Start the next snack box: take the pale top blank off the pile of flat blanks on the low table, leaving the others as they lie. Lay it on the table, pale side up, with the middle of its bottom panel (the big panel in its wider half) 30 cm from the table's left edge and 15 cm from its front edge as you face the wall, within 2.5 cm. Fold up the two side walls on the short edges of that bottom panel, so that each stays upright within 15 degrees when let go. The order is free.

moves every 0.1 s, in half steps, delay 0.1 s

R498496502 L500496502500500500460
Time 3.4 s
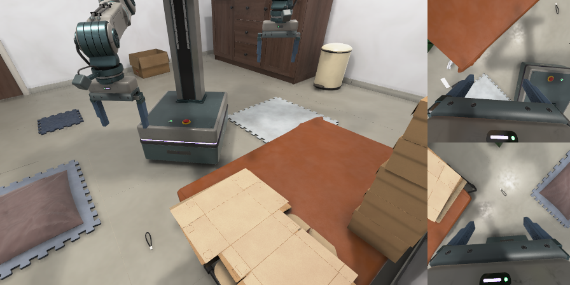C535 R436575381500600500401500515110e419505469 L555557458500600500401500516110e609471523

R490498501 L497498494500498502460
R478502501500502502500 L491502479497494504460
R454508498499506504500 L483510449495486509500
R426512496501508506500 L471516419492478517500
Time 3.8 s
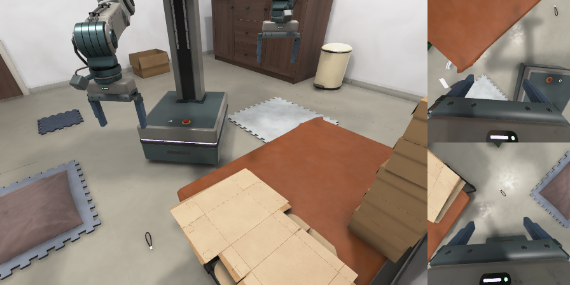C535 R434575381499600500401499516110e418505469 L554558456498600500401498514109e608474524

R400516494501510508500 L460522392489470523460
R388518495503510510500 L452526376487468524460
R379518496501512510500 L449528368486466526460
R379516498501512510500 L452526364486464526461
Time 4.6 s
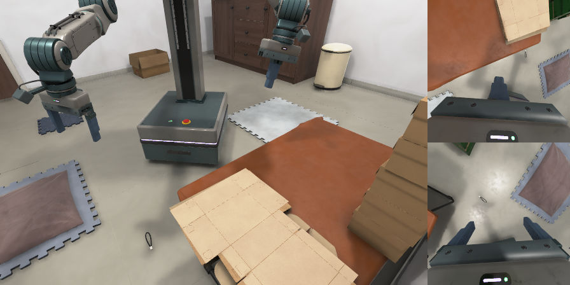C535 R399581380489599503405489528110e402509468 L540567416474595483407470480000e577522515

R453500504499506504500 L456524363484462526500
R475498505 L458524363484462526500
L458524363486462526500
L458524363486464526500
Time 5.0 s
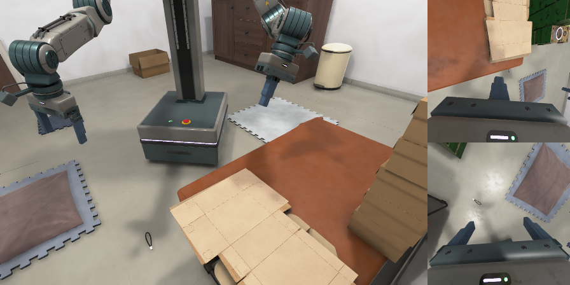C535 R391582381487599503406486531110e397510468 L531572390463587467420452463000e558531498

R500498502 L458524363486462526500
L460524363484462526500
L462524364484462526500
L464524362484462526500
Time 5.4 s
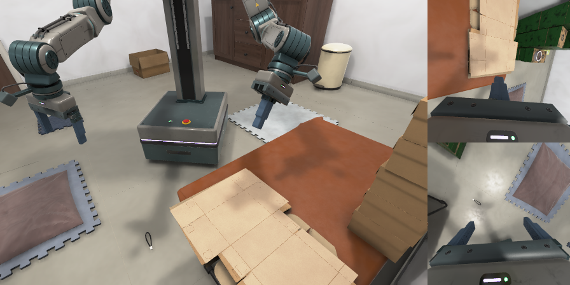C535 R391582380487599503406486531110e397510468 L524576370458579455435440453000e548532487

L464522366486462526500
L465522370486464526500
L472518391489468521500
L481514417492476515500
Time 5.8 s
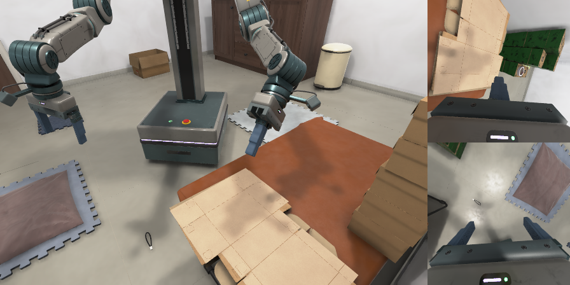C535 R391582380487599503406486531110e397510468 L517581345457568440458426447000e532524467

L491508448495484509500
hold
hold
hold
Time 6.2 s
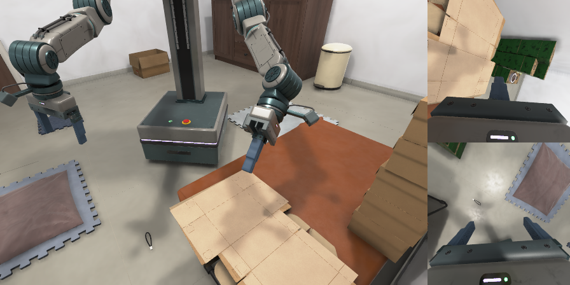C535 R391582380487599503406486531110e397510468 L515582339458565436465424446000e529520461

hold
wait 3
R497494504 L499492504
hold
hold
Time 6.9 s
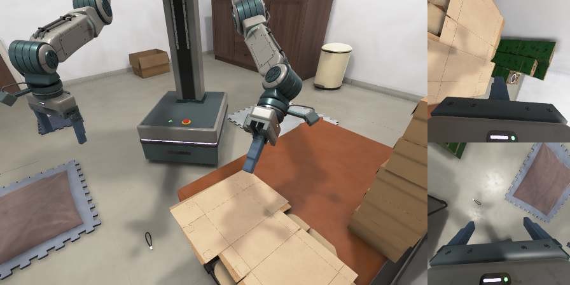C535 R391582381487599503406486531110e397510468 L516582339459565436465424446000e529520461

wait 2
L500496502
R500504502e499500496 L500502502e498504498
R500516502e499514496 L500514502e498518498
R500532502e499530496 L500532502e498534498
R500548502e499542494 L500548502e497546495
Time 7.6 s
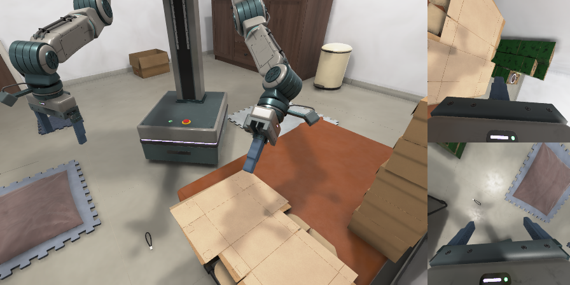C535 R391583381487599503406486531110e397513468 L516583339459564436465424446000e529523461

R500562502e499546494 L500562502e495548491
R500566502e497546492 L498564502e493548491
R497562504e497548494 L498560502e495550491
R498554502e499550496 L498552502e497552495
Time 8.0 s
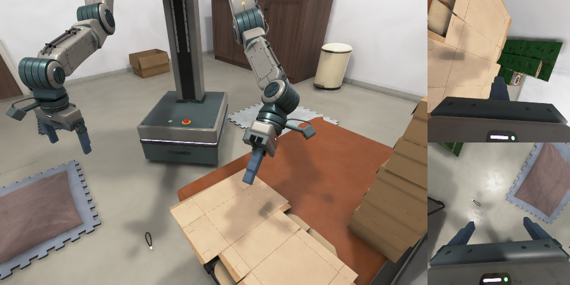C535 R391594381487599503406486531110e397521468 L516594339459565436465424446000e529531460

R499552504e499552496 L500550502e498554498
R499554504e499550496 L500552502e497552495
R500552502e499550496 L500550502e499552496
R500552502e499550496 L500550500e499552496
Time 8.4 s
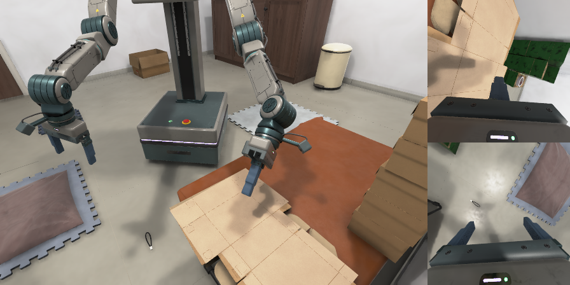C535 R391602381487599503406486531110e397528468 L516602339459564436465424446000e529538460

R500550502e499550496 L500550502e498554498
R500550502e499550496 L500550502e498554498
R500548502e500552498 L500546502e498556500
R500538502e500552500 L498536502e500556502
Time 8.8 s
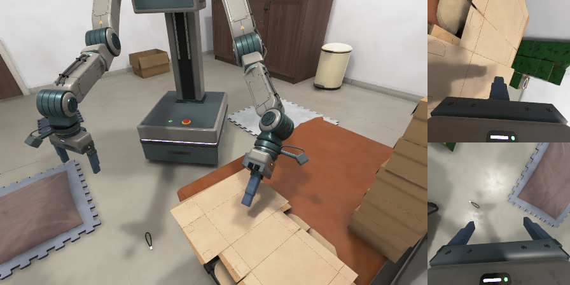C535 R391611381487599503406486531110e397538468 L516611339459564436465424446000e529547460

R500524502e500536500 L500522502e500540502
hold
hold
hold
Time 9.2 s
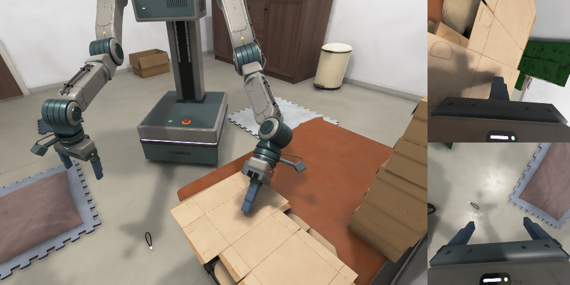C535 R391617381487599503406486531110e398545468 L516617339459564436465424446000e529555461

L498498502
hold
hold
L500502502
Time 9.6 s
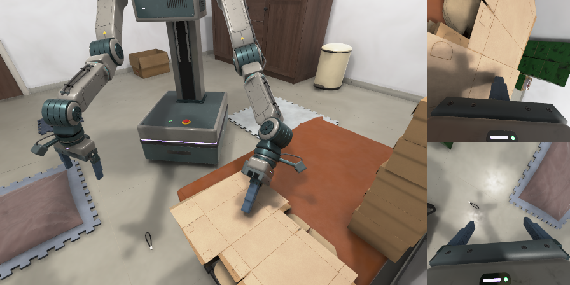C535 R391617381487599503406486531110e397545468 L516617339459565436465424446000e529555461

L500506502
L500510502
L499508504
L507504511
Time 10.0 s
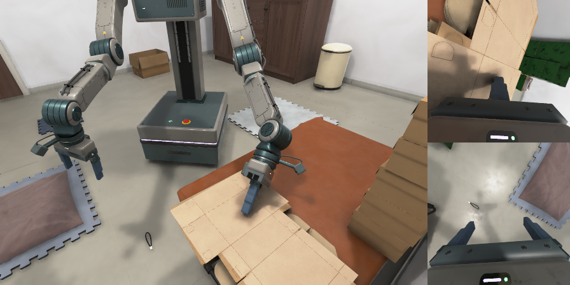C535 R391617381487599503406486531110e397545468 L516618339458564436465423446000e529554460

L513504522
L525504540
L533504553
L533504555
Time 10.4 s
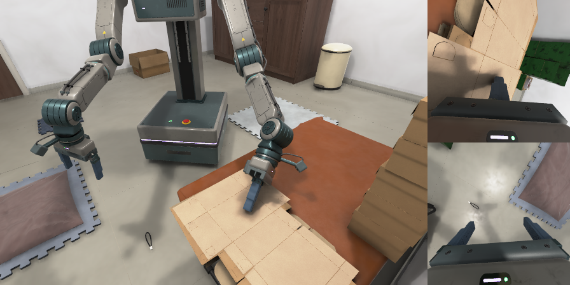C535 R391617381487599503406486531110e397545468 L519618343458564435465423446000e532559466

L528504546
L518504531
L510504517
hold
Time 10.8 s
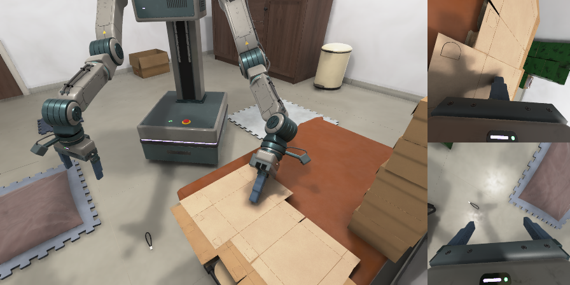C535 R391617381487599503406486531110e397545468 L522618349458564435466423446000e536562472

hold
hold
L507490509498500500500
L516476514492500499540
L531458526484500500540
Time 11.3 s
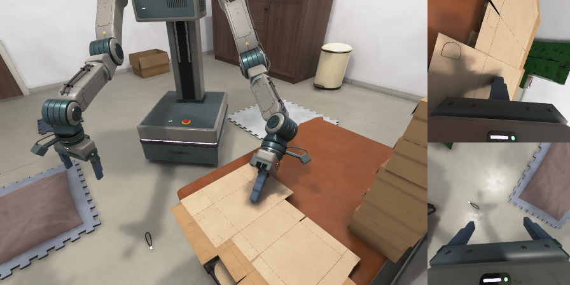C535 R391617381487599503406486531110e398545468 L523618349458564435466423447000e537563474

L545444538476502501540
L563448557469504502540
L577462569466504501540
L583480574465504503524
